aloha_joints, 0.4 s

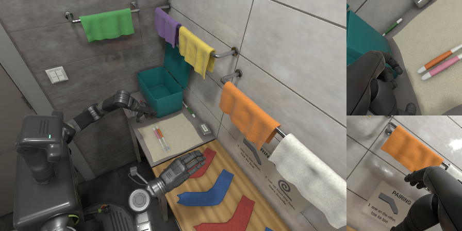R joints 89 60 -59 138 -163 70 -108, 532 -171 1092, 81 14 -57, 56 8 82, 96, tips 15 -12 123, 21 106 124, 4 106 125, -13 107 122, -28 104 102. L joints 61 48 -26 119 51 -103 39, 511 272 907, 0 0 -100, -100 0 0, 38, tips 15 -11 114, 15 -84 116, 6 -44 74, -10 -40 66, -22 -39 60. Torso joints 173. Base. Camera 310 -476 1755, 30 61 -73, 90 -44 0
[1.063, 0.837, -0.447, 2.076, 0.882, -1.806, 0.682, 0.40, 0.015, -0.011, 0.114, 0.015, -0.084, 0.116, 0.006, -0.044, 0.074, -0.010, -0.040, 0.066, -0.022, -0.039, 0.060, 1.552, 1.041, -1.024, 2.404, -2.851, 1.215, -1.890, 1.00, 0.015, -0.012, 0.123, 0.021, 0.106, 0.124, 0.004, 0.106, 0.125, -0.013, 0.107, 0.122, -0.028, 0.104, 0.102, 0.173, 0.000, 0.000, 0.000]

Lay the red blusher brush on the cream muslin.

[1.047, 0.870, -0.419, 2.071, 0.905, -1.789, 0.657, 0.43, 0.015, -0.008, 0.117, 0.015, -0.086, 0.119, 0.007, -0.044, 0.074, -0.010, -0.040, 0.065, -0.021, -0.039, 0.060, 1.552, 1.041, -1.024, 2.404, -2.851, 1.216, -1.890, 1.00, 0.015, -0.012, 0.123, 0.021, 0.106, 0.124, 0.004, 0.106, 0.125, -0.013, 0.107, 0.122, -0.028, 0.104, 0.102, 0.173, 0.000, 0.000, 0.000]
